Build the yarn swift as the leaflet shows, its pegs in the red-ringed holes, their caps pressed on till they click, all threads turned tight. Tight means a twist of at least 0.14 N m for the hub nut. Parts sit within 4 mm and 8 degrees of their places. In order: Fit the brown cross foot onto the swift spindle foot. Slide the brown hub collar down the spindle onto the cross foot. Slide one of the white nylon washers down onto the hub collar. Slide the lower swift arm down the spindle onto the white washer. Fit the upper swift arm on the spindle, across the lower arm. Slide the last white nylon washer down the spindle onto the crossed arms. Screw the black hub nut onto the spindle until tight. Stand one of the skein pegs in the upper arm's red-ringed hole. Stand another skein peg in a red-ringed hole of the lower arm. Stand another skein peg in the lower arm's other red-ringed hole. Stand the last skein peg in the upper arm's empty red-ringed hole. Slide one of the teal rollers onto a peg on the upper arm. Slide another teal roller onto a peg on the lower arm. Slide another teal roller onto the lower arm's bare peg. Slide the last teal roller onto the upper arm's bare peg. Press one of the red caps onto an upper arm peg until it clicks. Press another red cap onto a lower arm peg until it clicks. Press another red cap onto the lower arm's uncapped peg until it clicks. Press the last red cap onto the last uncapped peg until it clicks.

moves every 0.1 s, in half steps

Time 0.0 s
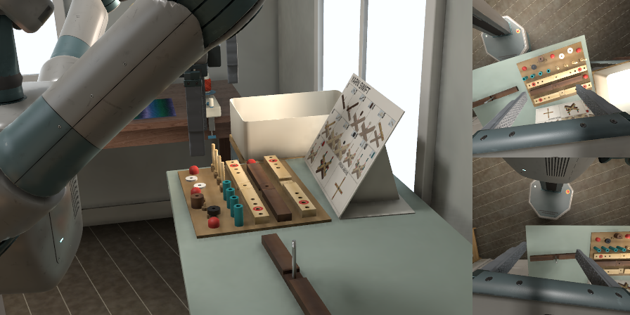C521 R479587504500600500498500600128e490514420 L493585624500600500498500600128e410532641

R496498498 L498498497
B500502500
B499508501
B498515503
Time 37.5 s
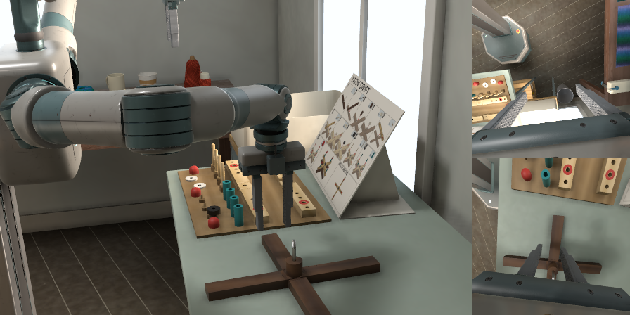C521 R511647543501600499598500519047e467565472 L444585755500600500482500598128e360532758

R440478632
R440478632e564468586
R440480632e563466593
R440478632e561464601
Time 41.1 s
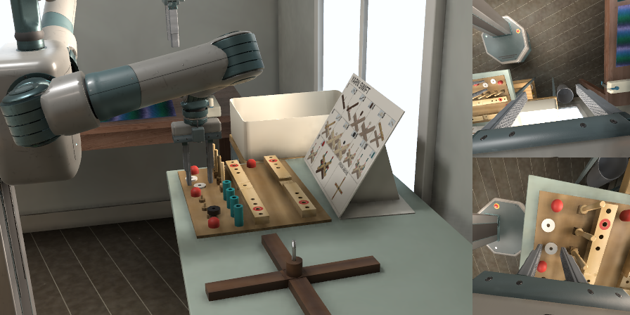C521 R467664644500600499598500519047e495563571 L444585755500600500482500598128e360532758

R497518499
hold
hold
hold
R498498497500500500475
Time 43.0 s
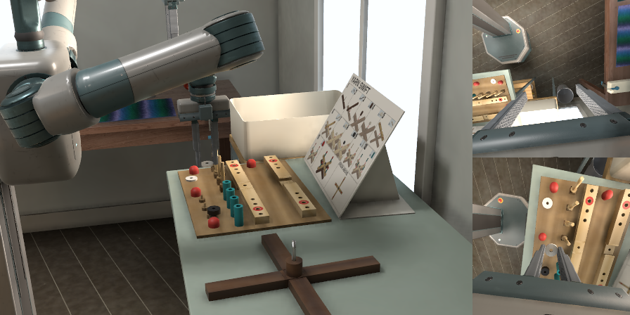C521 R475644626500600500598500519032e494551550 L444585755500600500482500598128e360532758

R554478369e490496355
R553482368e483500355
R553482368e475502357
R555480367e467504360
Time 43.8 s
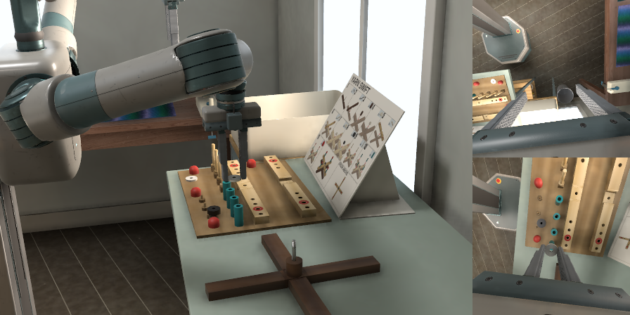C521 R493638583500600500598500519032e485552503 L444585755500600500482500598128e359532758

R553480368e441518386
R553480368e439520394
R553482368e438522402
R555480367e436520410
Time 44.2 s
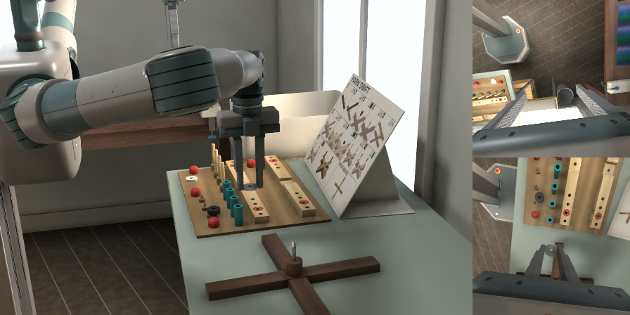C521 R502635562500600500598500519032e475555485 L444585755500600500482500598128e359532758

R555480367
R555482367
R554482369
R554480369e449522444
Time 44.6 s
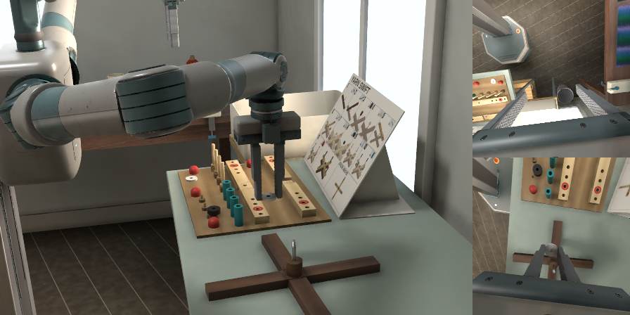C521 R511632541500600500598500519032e465559472 L444585755500600500482500598128e360532758

R554480369e451514452
R551484373
R547492385
R533508414
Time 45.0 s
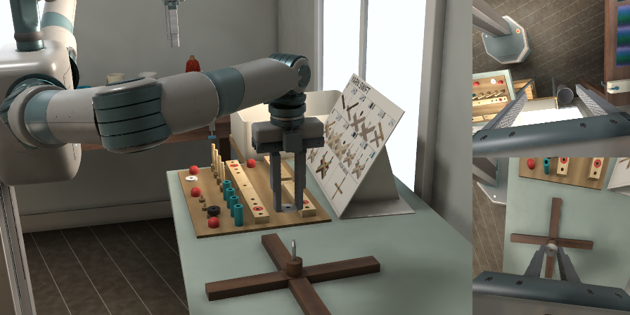C521 R520630522500600500598500519032e457562464 L444585755500600500482500598128e360532758

R520524447
R508524474
hold
hold
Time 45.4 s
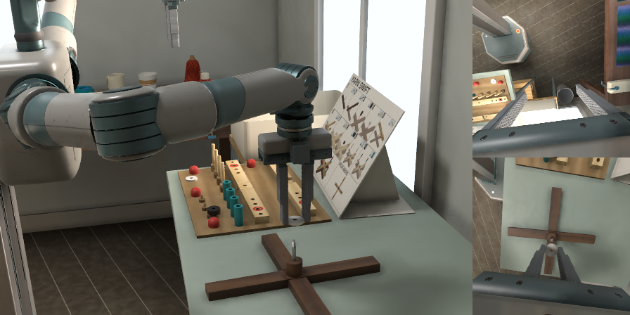C521 R522633517500600500598500519032e456564463 L444585755500600500482500598128e360532758

R499500498
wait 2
R497512506
R495524512
R495532515
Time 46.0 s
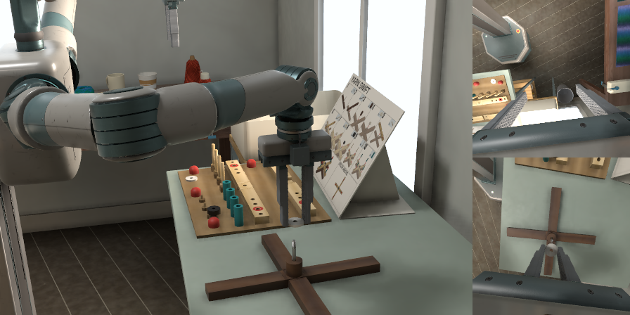C521 R522635517500600499598500519032e456565463 L444585755500600500482500598128e360532758

R496534514
R497534511
R497530506
R498526504
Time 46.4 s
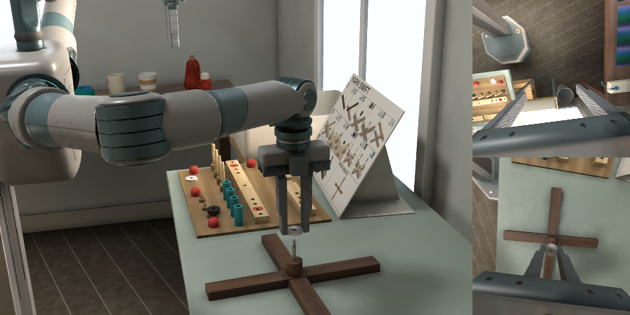C521 R521640519500600499598500519032e458567463 L444585755500600500482500598128e360532758

R498520501
R498516501
R497514499
R497514499
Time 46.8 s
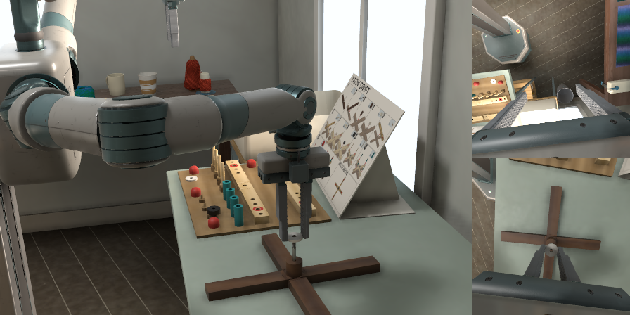C521 R521644520500600499598500519032e458568463 L444585755500600500482500598128e360532758

R497514499
R497516499e505498504
R497518499
R500516500
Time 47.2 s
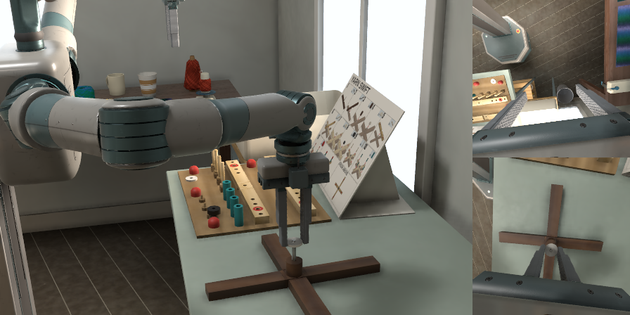C521 R521647520500600500598500519032e458568464 L444585755500600500482500598128e360532758

R497516499
hold
hold
hold
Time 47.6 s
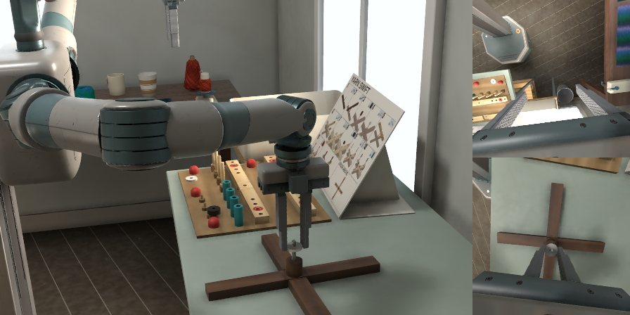C521 R521649520500600500598500519032e458569464 L444585755500600500482500598128e360532758

hold
R500506500
R500516500
R500526500
R497530499
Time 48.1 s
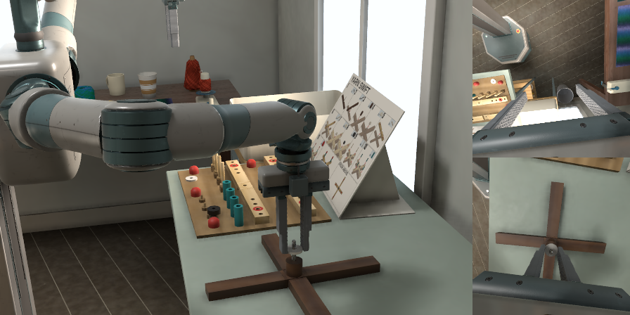C521 R521650520500600499598500519032e459570464 L444585755500600500482500598128e360532758

R497530499
R497524499
R497516499
hold
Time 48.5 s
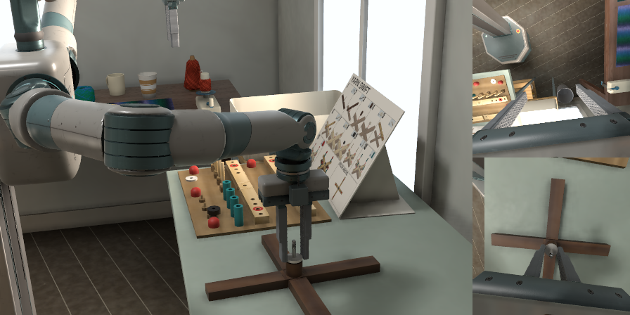C521 R521655520500600499598500519032e459571464 L444585755500600500482500598128e360532758

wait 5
R498500501
hold
hold
R500500500502500499515
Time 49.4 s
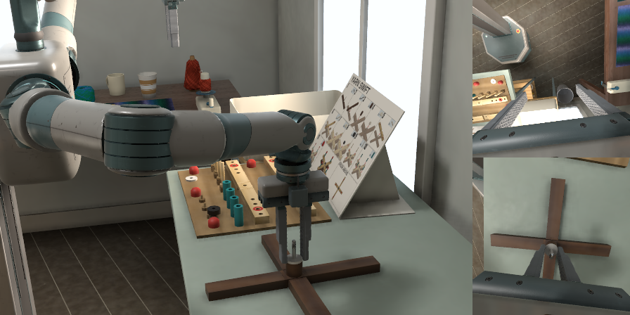C521 R521656520500600499598500519032e459571464 L444585755500600500482500598128e360532758

hold
hold
R497500499500500500500
R498486501
R497466506
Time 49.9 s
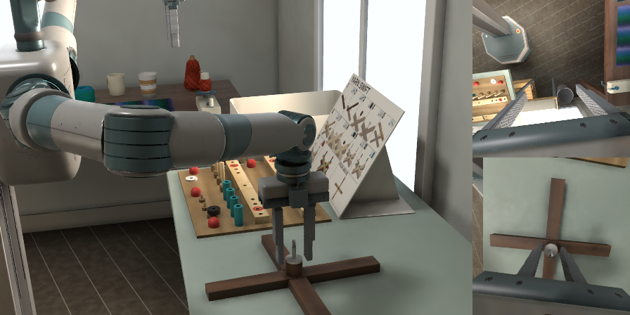C521 R521656520500600500598500519047e459572464 L444585755500600500482500598128e360532758

R501452530
R501454566
R505468604e559468558
R505484629e575468577
